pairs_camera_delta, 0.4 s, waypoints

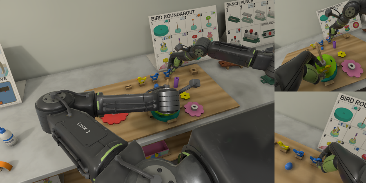R 172 -107 962, -30 77 56, -32 -64 70, 0, tips 15 38 124, 16 54 125, 7 44 69, -9 40 61, -21 39 55. L 124 53 736, 34 53 77, 40 66 -63, 10, tips 15 -29 124, 15 -65 126, 7 -43 71, -10 -41 64, -22 -39 58. Base. Camera 641, -4 -73 -68

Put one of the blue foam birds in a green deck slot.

R: position x=-3 y=-6 z=-33 rotation rx=-0.3 ry=-7.0 rz=-6.1 thumb thumb_x=+1 thumb_y=+8 thumb_z=-2 index index_x=+1 index_y=-7 index_z=-3 middle middle_x=+0 middle_y=+0 middle_z=-4 ring ring_x=+0 ring_y=+1 ring_z=-4 little little_x=+0 little_y=+1 little_z=-3 | L: position x=-34 y=-40 z=+3 rotation rx=-0.6 ry=+0.6 rz=+0.1 grip=-1 thumb thumb_x=+0 thumb_y=+0 thumb_z=+0 index index_x=+0 index_y=+0 index_z=+0 middle middle_x=+0 middle_y=+0 middle_z=+2 ring ring_x=+0 ring_y=+1 ring_z=+1 little little_x=+1 little_y=+0 little_z=+1 | base forward=+0 left=+0 turn_left=+0.0
